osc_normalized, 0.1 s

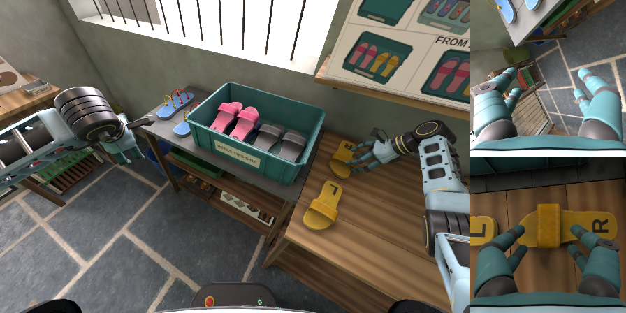R 561 -464 62, 30 43 -85, 82 -58 -1, 67, tips 18 -42 131, 19 42 131, -19 42 131, -19 -43 131. L 480 304 236, 50 30 -81, -70 -41 -59, 90, tips 19 53 131, 19 -53 131, -19 -52 131, -19 53 131. Base. Head 0 50. Camera 130 -1 596, 64 0 -77, 0 -100 0

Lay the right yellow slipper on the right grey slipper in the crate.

[0.008, 0.005, -0.023, -0.041, 0.026, -0.002, 0.14, 0.000, 0.030, 0.000, 0.000, -0.027, 0.000, 0.000, -0.027, 0.000, 0.000, 0.025, 0.000, 0.001, 0.003, -0.001, 0.000, 0.000, 0.000, -0.61, 0.000, 0.000, 0.000, 0.000, 0.000, 0.000, 0.000, 0.000, 0.000, 0.000, 0.000, 0.000, 0.000, 0.000, 0.000, 0.000, 0.000]
